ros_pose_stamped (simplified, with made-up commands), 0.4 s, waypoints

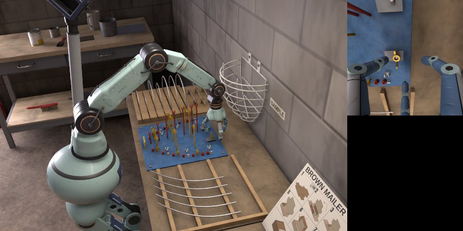R 562 65 864, 2 -3 -100, 86 -51 4, 80, tips 0 -48 146, 41 24 147, -41 24 147. Base. Camera 126 -1309 1871, 14 84 -53, 98 -20 -7
pose: {position: {x: 0.5624, y: 0.0645, z: 0.8644}, orientation: {x: 0.869, y: 0.494, z: 0.002, w: 0.020}}
gripper: {position: 0.0797}
thumb: {thumb_x: 0.0000, thumb_y: -0.0481, thumb_z: 0.1462}
index: {index_x: 0.0411, index_y: 0.0239, index_z: 0.1467}
middle: {middle_x: -0.0412, middle_y: 0.0242, middle_z: 0.1467}
base: {forward: 0.0000, left: 0.0000, turn_left: 0.000}

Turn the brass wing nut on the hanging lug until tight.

pose: {position: {x: 0.5644, y: 0.0685, z: 0.8499}, orientation: {x: 0.867, y: 0.498, z: 0.005, w: 0.020}}
gripper: {position: 0.0801}
thumb: {thumb_x: 0.0000, thumb_y: -0.0480, thumb_z: 0.1462}
index: {index_x: 0.0417, index_y: 0.0244, index_z: 0.1465}
middle: {middle_x: -0.0421, middle_y: 0.0237, middle_z: 0.1467}
base: {forward: -0.0001, left: -0.0001, turn_left: 0.000}
